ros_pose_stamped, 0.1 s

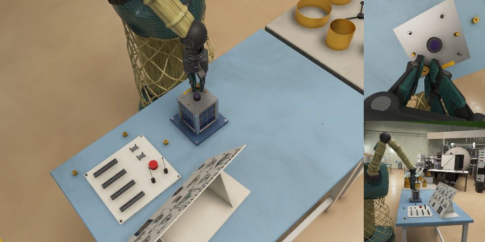R 577 -165 1045, 1 1 -100, -53 -85 -1, 13. Base. Camera 1339 -561 2056, -53 22 -82, 49 87 -8
pose: {position: {x: 0.5775, y: -0.1647, z: 1.0450}, orientation: {x: -0.961, y: 0.277, z: -0.002, w: 0.007}}
gripper: {position: 0.0130}
base: {forward: 0.0000, left: 0.0000, turn_left: 0.000}

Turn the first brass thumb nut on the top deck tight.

pose: {position: {x: 0.5766, y: -0.1652, z: 1.0430}, orientation: {x: -0.861, y: 0.509, z: -0.001, w: 0.001}}
gripper: {position: 0.0002}
base: {forward: -0.0001, left: 0.0001, turn_left: 0.000}
